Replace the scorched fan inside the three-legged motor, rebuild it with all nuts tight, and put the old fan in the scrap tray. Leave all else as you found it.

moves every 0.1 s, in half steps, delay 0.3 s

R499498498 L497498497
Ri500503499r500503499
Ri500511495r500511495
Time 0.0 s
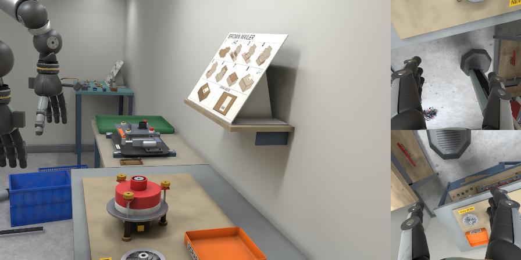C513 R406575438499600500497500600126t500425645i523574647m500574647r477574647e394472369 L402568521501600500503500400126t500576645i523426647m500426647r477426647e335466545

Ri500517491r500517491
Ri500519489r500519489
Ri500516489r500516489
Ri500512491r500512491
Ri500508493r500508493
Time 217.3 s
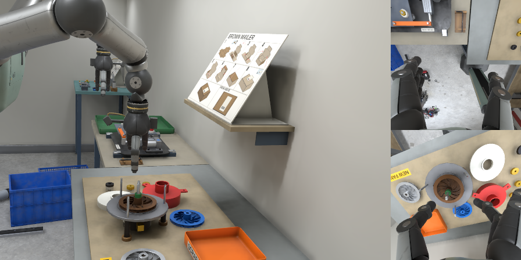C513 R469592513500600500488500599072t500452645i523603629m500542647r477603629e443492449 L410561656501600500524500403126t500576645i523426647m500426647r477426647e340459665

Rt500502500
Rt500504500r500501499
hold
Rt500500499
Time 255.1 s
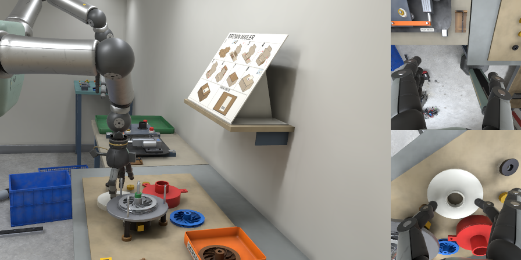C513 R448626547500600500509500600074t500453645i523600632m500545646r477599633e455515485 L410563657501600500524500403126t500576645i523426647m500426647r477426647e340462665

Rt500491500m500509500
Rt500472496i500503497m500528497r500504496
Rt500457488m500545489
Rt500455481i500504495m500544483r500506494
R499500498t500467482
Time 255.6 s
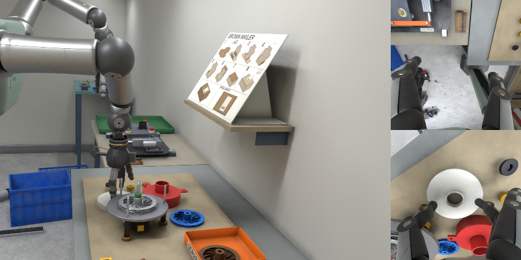C513 R448626547500600500509500600084t500449645i523599633m500551647r477597634e455515485 L410563657501600500524500403126t500576645i523426647m500426647r477426647e340462665

Rm500515490
Rt500490493
Rt500492493
Rt500496496
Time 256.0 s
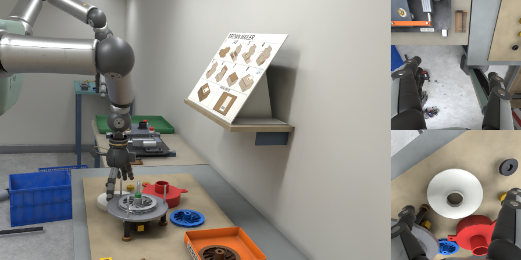C513 R448626547500600500509500600126t500406632i523599632m500597632r477598633e455515485 L410563657501600500524500403126t500576645i523426647m500426647r477426647e340462665

R499500498t500501500i500501497m500498501r500502497
R499514498t500505505i500497500m500494504r500498500
R501530498t500508508i500493503m500490506r500494502
R501532498t500511510i500491505m500489507r500492503
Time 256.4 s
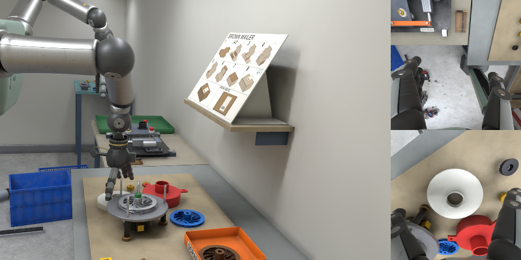C513 R448626547500600500509500600126t500398626i523599632m500601629r477599633e455515485 L410563657501600500524500403126t500576645i523426647m500426647r477426647e340462665

R501524498t500512509i500490506m500488507r500494501
R499516498t500513509i500490507m500489507r500497501
R499510498t500507505m500495504r500496503
Rt500505504i500495504m500497503r500495504
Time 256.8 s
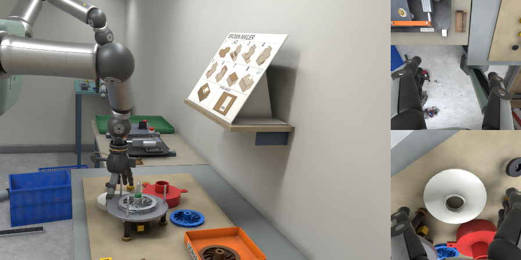C513 R448632547500600500509500600126t500407633i523591636m500590636r477590638e455519486 L410563657501600500524500403126t500576645i523426647m500426647r477426647e340462665

Rt500505503i500494503m500496502r500493504
Rt500502501i500498501m500499501r500496502
Rt500506503i500496502m500497502r500496502
Rt500502501i500498501m500499501r500498501
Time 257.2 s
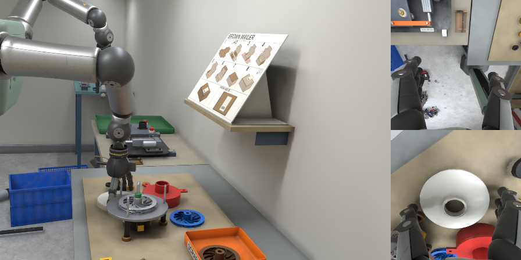C513 R448634547500600500509500600126t500416640i523582642m500582642r477584641e455520486 L410563657501600500524500403126t500576645i523426647m500426647r477426647e340462665

Rt500505503i500495503m500495503r500495503
Rt500507503i500493503m500493503r500493504
Rt500510503i500490503m500490503r500490504
Rt500509501i500489501m500489501r500489502
Rt500496499i500490501m500490501r500490501
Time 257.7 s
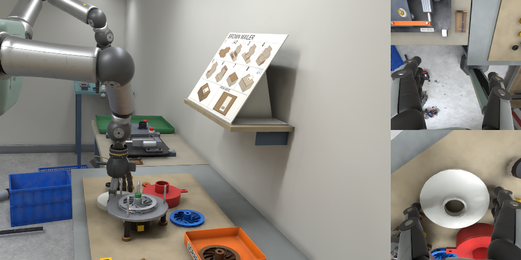C513 R448634547500600500509500600126t500421643i523577645m500578644r477579644e455520486 L410563657501600500524500403126t500576645i523426647m500426647r477426647e340462665

Rt500492498i500501500m500500501r500495500
Rt500499501i500500501m500498502r500500501
Rt500509503i500497501m500494502r500498501
Rt500519507i500488502m500487502r500491502
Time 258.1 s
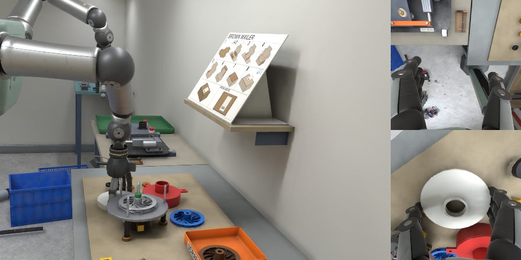C513 R448634547500600500509500600126t500421643i523566647m500569646r477566647e455520486 L410563657501600500524500403126t500576645i523426647m500426647r477426647e340462665

Rm500488501
Rt500517506i500491501m500487502r500491501
hold
Ri500493501r500493501
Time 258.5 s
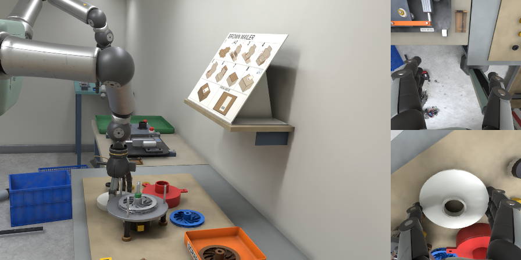C513 R448634547500600500509500600126t500423644i523564648m500567647r477564647e455520486 L410563657501600500524500403126t500576645i523426647m500426647r477426647e340462665

Rm500489502
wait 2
R497488497
R497474497
R499450498
R501428498
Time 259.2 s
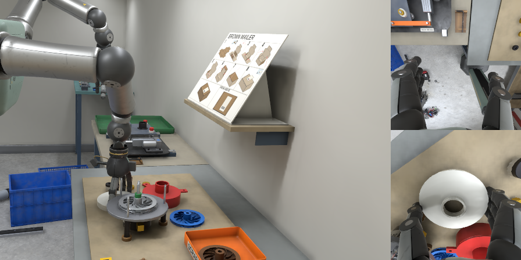C513 R448633547500600500509500600126t500423644i523563647m500567646r477564647e455520486 L410563657501600500524500403126t500576645i523426647m500426647r477426647e340462665

R502410494500498500500
R503396488e492432477
R507390481500498500500e487428471
R514390473500496500500e482428460
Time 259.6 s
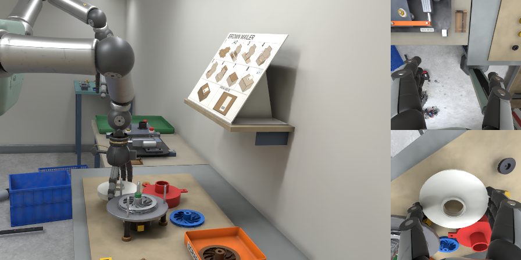C513 R449619547500600500508500600126t500423644i523563647m500567646r477564647e454511482 L410563657501600500524500403126t500576645i523426647m500426647r477426647e340462665

R522394458500492500500e476428452
R531406442499490502500t500516505m500488502e468422443
R542434424499488502500e467444433
R550462410500484500500e471476425
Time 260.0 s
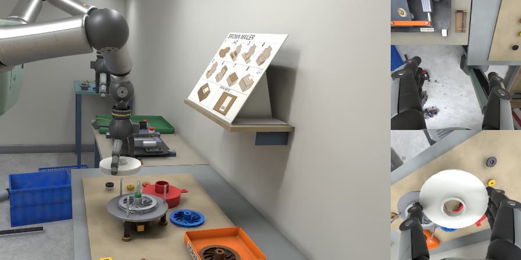C513 R452596541501600500504500600126t500423644i523564647m500567646r477564647e450495472 L410563657501600500524500403126t500576645i523426647m500426647r477426647e340462665

R553500407498484499500e480506430
R553528409498484499500e487520442
R544548423500486500500e495536453
R532554445500490500500e502542471
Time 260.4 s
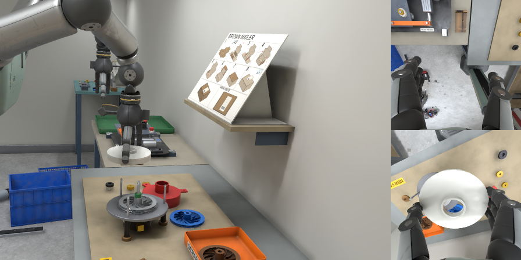C513 R463587523500600500493500600126t500423644i523564647m500567646r477564647e444488456 L410563657501600500524500403126t500576645i523426647m500426647r477426647e340462665

R515554469
R503548490
R498538499
R498526501
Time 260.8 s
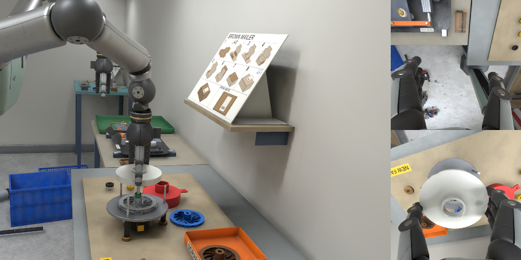C513 R470599511500600500486500599126t500423644i523564647m500567646r477564647e443496448 L410563656501600500524500403126t500576645i523426647m500426647r477426647e340462665

R498514499
hold
Rt500515505m500487503
hold
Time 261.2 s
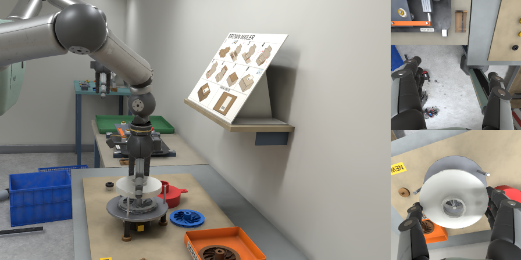C513 R470605511500600500486500599126t500423644i523564647m500567646r477564647e445500449 L410563657501600500524500403126t500576645i523426647m500426647r477426647e340462665

hold
R498516499
R498536499
R498540499
R498534499
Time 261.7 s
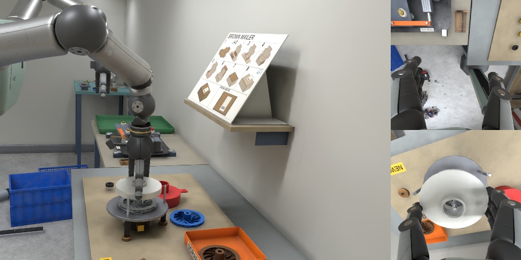C513 R470607511500600500486500599126t500423644i523563647m500567646r477564647e445500449 L410563657501600500524500403126t500576645i523426647m500426647r477426647e340462665

R498526499
R496520499
R496512499
R499508498
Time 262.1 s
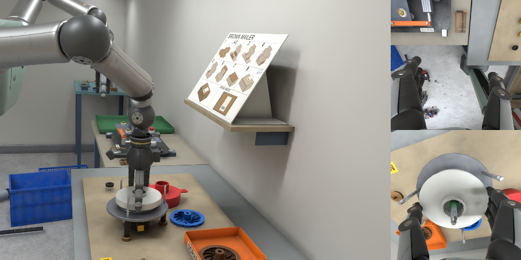C513 R470615511500600500486500599126t500423644i523563647m500567646r477564647e447505451 L410563657501600500524500403126t500576645i523426647m500426647r477426647e340462665

R499504498
hold
hold
hold
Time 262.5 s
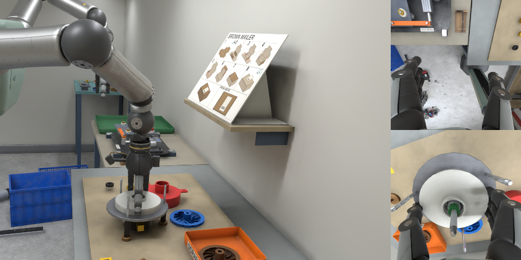C513 R470617511500600500486500599126t500423644i523564647m500567646r477564647e447507451 L410563657501600500524500403126t500576645i523426647m500426647r477426647e340462665

R494500498
R494502498
hold
R498500499500500500500
R498502499
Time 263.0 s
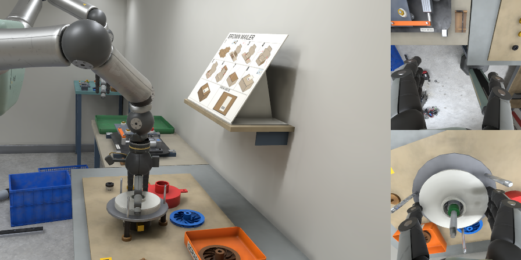C513 R470617511500600500486500599126t500423644i523563647m500567646r477564647e447507451 L410563657501600500524500403126t500576645i523426647m500426647r477426647e340462665

R496502499
R494502498
R495502496
R497502495
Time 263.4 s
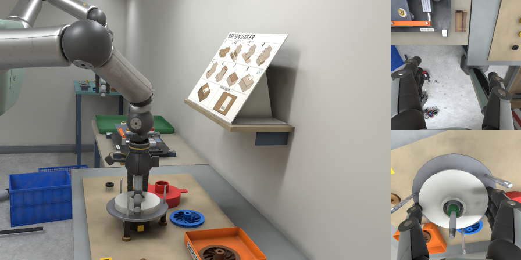C513 R470617511500600500486501599126t500423644i523563647m500567646r477564647e447507452 L410563657501600500524500403126t500576645i523426647m500426647r477426647e340462665

hold
R499502498t500514505m500486503
hold
hold
R497502497
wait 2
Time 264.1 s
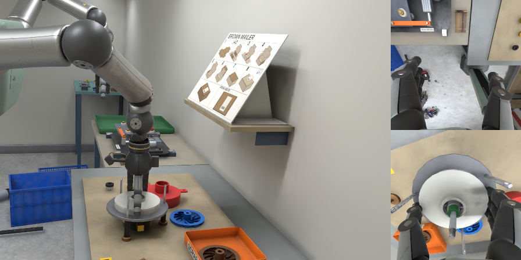C513 R470617511500600500486500599126t500422644i523563647m500567647r477564647e447507452 L410563657501600500524500403126t500576645i523426647m500426647r477426647e340462665

R499500498t500507503i500496501m500493502r500496501
R497500497t500501500i500501500m500500501r500500501
Rt500499500m500501500r500501500
Ri500501500
R499498498t500499500i500501500m500501500r500501500
R499496498i500501500r500501500
R498494499t500496497i500505500m500505500r500505500
R498490499t500494495i500512497m500510497r500512497
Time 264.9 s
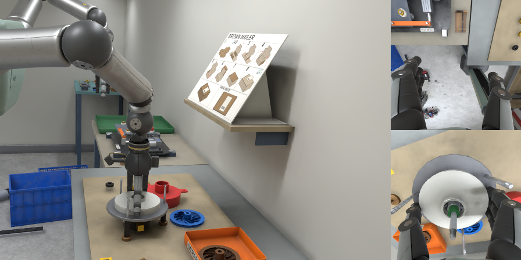C513 R470617511500600500486500599126t500420643i523565647m500569646r477566647e447507451 L410563657501600500524500403126t500576645i523426647m500426647r477426647e340462665

R498476499t500491494i500515495m500512495r500515495
R498460499t500494496i500512495r500511495
R499444498t500497498
R499432498t500501500
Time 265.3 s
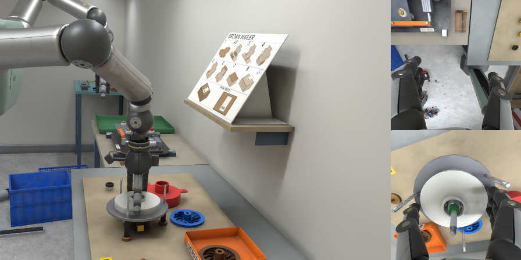C513 R470615511500600500486500599126t500416640i523576645m500578644r477577645e447505451 L410563657501600500524500403126t500576645i523426647m500426647r477426647e340462665

R498432499t500502501
R498442499t500502502e490468497
R498468499e496480501
R499494498499500502500e501496504
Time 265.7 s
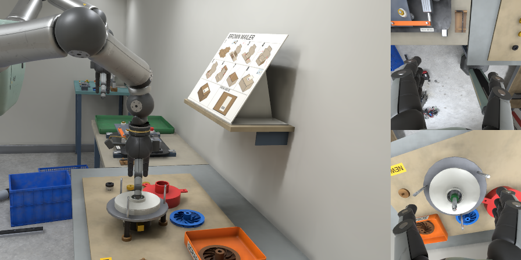C513 R470602511500600500486500599126t500414638i523582642m500583642r477583641e444499448 L410563657501600500524500403126t500576645i523426647m500426647r477426647e340462665

Re503502505
hold
hold
hold
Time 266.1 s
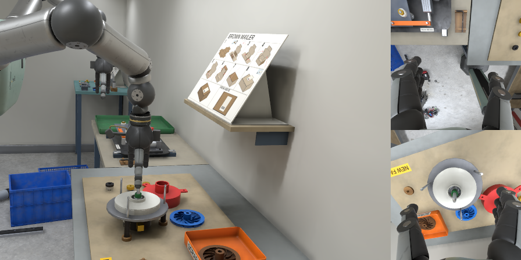C513 R470598511499600500486500599126t500415640i523582642m500583642r477583641e443497448 L410563657501600500524500403126t500576645i523426647m500426647r477426647e340462665

hold
Rt500502501i500504498m500499501r500504498
Rt500504502i500510495m500496502r500508496
Rt500507504i500512493m500493504r500514492
Rt500508504i500513492m500492504r500516490
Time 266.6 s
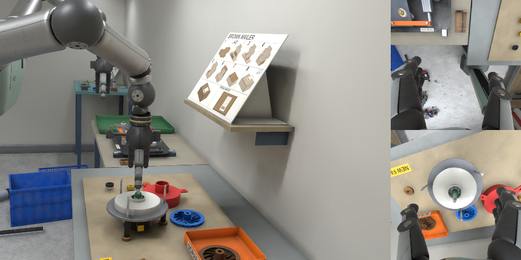C513 R470598511500600500486500599126t500415640i523583641m500583642r477583641e443497448 L410563657501600500524500403126t500576645i523426647m500426647r477426647e340462665

hold
Rt500504502i500507495r500506495
Ri500504496m500499501
hold
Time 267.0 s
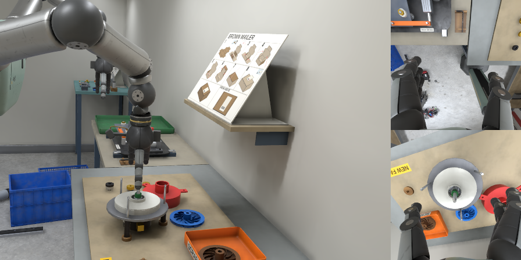C513 R470598511499600500486500599126t500423644i523598633m500575646r477601631e443497448 L410563657501600500524500403126t500576645i523426647m500426647r477426647e340462665

R500500500t500503500m500497500
R513506506500502500500t500506500m500493500
R528516512500506500500t500508500i500501500m500491500
R545526519500510500500t500510500m500490500
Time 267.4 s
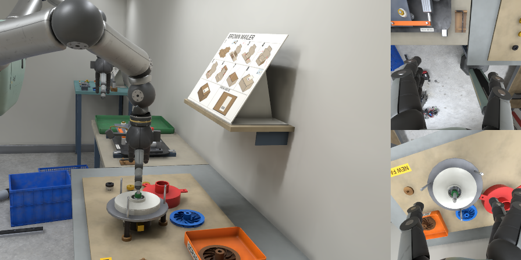C513 R470598511500600500486500599126t500425645i523602629m500573647r477599632e444497448 L410563657501600500524500403126t500576645i523426647m500426647r477426647e340462665

R561534525501514498500t500510500m500490500
R576542532501516498500t500509500m500490500
R584548534500518500500t500507500m500489500e530534579
R586552534500518500500t500506500m500489500e527536589
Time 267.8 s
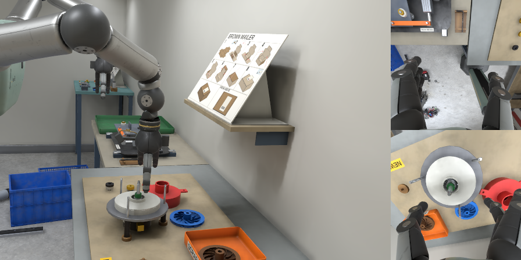C513 R482605516499600500495500600104t500437645i523603629m500559647r477599632e448501456 L410563657501600500524500403126t500576645i523426647m500426647r477426647e340462665

R583552536501518498500t500506500m500489500
R570548530501514496500t500507500m500489500
R556544522501512498500t500508500m500495500
R534536512501508498500t500509500m500495500
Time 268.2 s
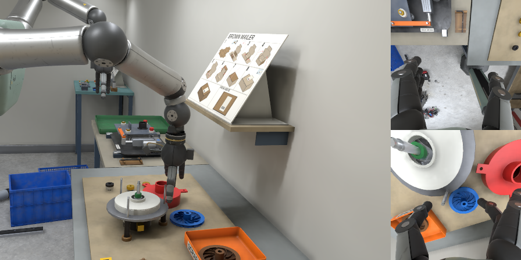C513 R498615523499600500507500600087t500444645i523603629m500548647r477599632e454509474 L410563657501600500524500403126t500576645i523426647m500426647r477426647e340462665

R513528504t500509500m500496500
R502516499t500509500m500496500
Rt500498500m500498500
Rt500501499i500499501m500492499r500502498
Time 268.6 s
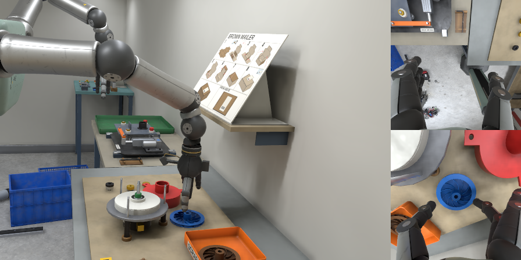C513 R507624527499600500513500599071t500452645i523603629m500541647r477599632e455517484 L410563657501600500524500403126t500576645i523426647m500426647r477426647e339462665

Rt500500499i500499500m500499500r500503497
Rt500503499
Rt500505500i500501499r500504496
Rt500502500m500499500
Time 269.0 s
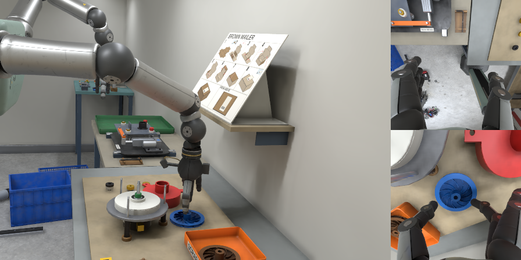C513 R507624527500600500513500599063t500455645i523602630m500535646r477598633e455518484 L410563657501600500524500403126t500576645i523426647m500426647r477426647e339462665

R499498498t500507500i500502498m500489498r500502498
Rt500501500i500503497m500501500r500504496
R499502498t500501500m500500501
R499516498t500503500m500499501
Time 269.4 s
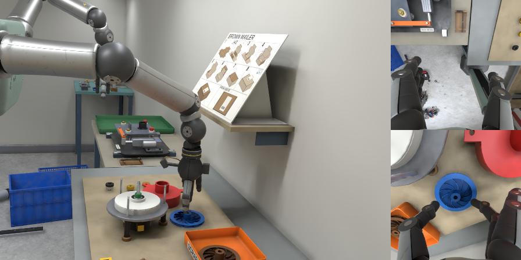C513 R507624527500600500513500599058t500458645i523600632m500534646r477598633e455518484 L410563657501600500524500403126t500576645i523426647m500426647r477426647e339462665

R499530498t500507500m500493500
R499530498t500510500m500490500
R498524499t500512500m500489500
R497516497t500512500m500488500
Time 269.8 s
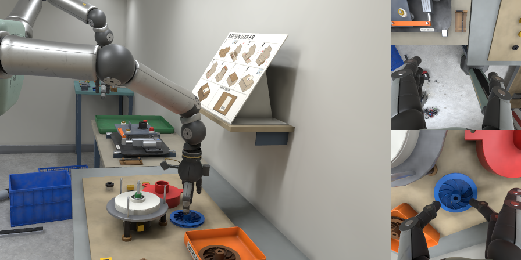C513 R507628527500600500513500599052t500462645i523599632m500532647r477598634e455520486 L410563657501600500524500403126t500576645i523426647m500426647r477426647e339462665

R497508497t500512500m500489500
Rt500512500m500494500
Rt500502500m500498499
Rt500502498i500502498m500492496r500504497
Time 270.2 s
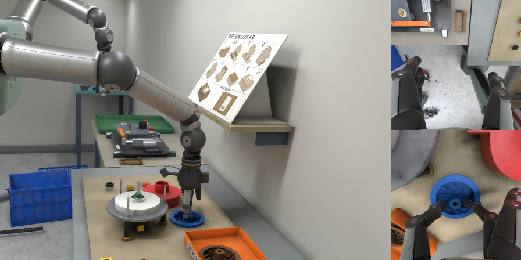C513 R507632527500600500513500599026t500475645i523599632m500519647r477598634e455523487 L410563657501600500524500403126t500576645i523426647m500426647r477426647e339462665

Rt500508496i500499500m500481492r500501499
Rt500516493i500497503m500473487r500497502
Rt500517493i500495504m500476488r500494505
Rt500518493i500495503m500476489r500494505
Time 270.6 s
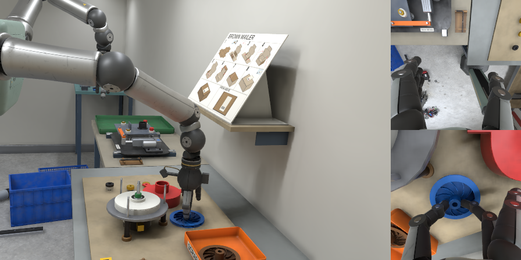C513 R507632527500600500513500599019t500478644i523598634m500514645r477599632e455523487 L410563657501600500524500403126t500576645i523426647m500426647r477426647e339462665

Ri500495503r500493505
Ri500496503
R499488498i500493504m500475488
R499472498i500494504r500496502
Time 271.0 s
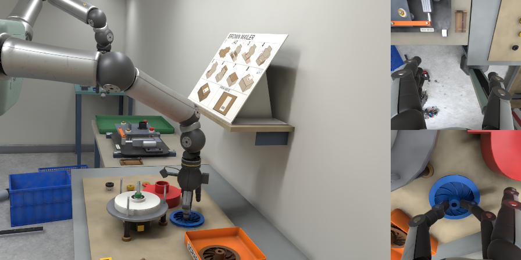C513 R507632527500600500513500599017t500479644i523590639m500514646r477591639e455523487 L410563657501600500524500403126t500576645i523426647m500426647r477426647e339462665

R497444497i500497502r500496503
R495418496i500498501r500495503
R489394495i500499500r500497502e496430476
R482380491500498500500r500501499e492422471
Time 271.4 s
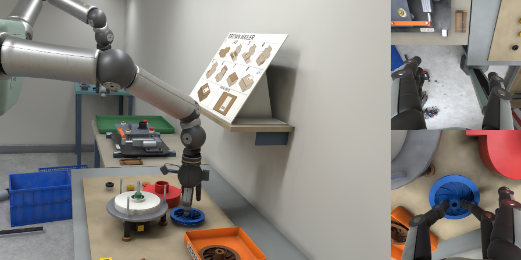C513 R507626527500600500513500599017t500479644i523585642m500514646r477587641e455519485 L410563657501600500524500403126t500576645i523426647m500426647r477426647e339462665

R473374486500494500500i500498501r500501499e487422465
R460376480499492502500i500497502e481424457
R438392470499488502500i500496502r500498501e475432441
R418412460499484502500i500498501r500497502e469442425
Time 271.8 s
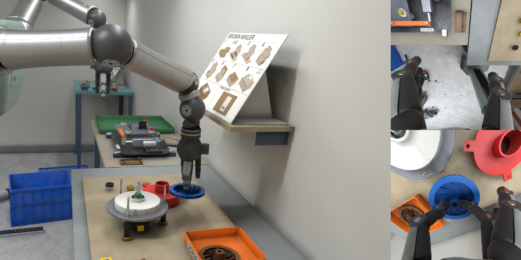C513 R503598525501600500510500600017t500479644i523583643m500514646r477585642e453503476 L410563657501600500524500403126t500576645i523426647m500426647r477426647e339462665

R399454451499480502500e468468414
R392494449499478502500e468492412
R405528455499480502500i500499500r500500499e476512429
R424546466499484502500e485520448
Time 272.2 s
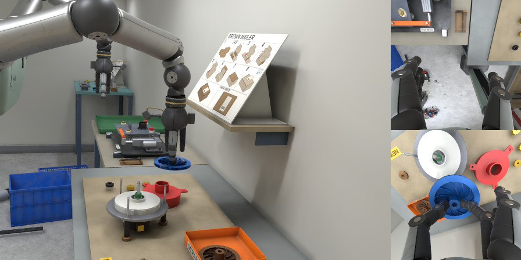C513 R484584516500600500496500600017t500479644i523580644m500514646r477583644e446490459 L410563657501600500524500403126t500576645i523426647m500426647r477426647e340462665

R453546481499490502500r500500499
R476536489i500498501r500496502
R490520497
hold
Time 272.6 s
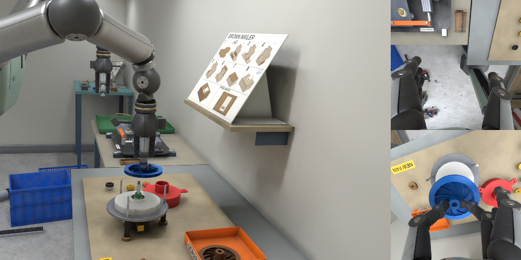C513 R471591510500600500487500599017t500479644i523579645m500514646r477582643e442494447 L410563656501600500524500403126t500576645i523426647m500426647r477426647e340462665

hold
hold
hold
hold
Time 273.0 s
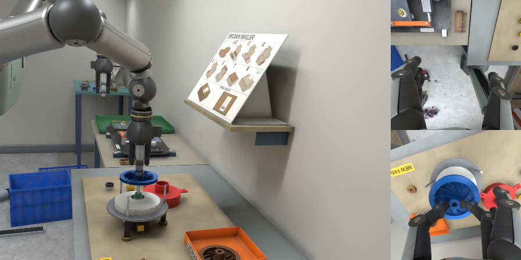C513 R470594510500600500486500599017t500479644i523578645m500514646r477578645e442495447 L410563657501600500524500403126t500576645i523426647m500426647r477426647e340462665

hold
R498500501
R497504503
R497506503
R498508499
R499508498
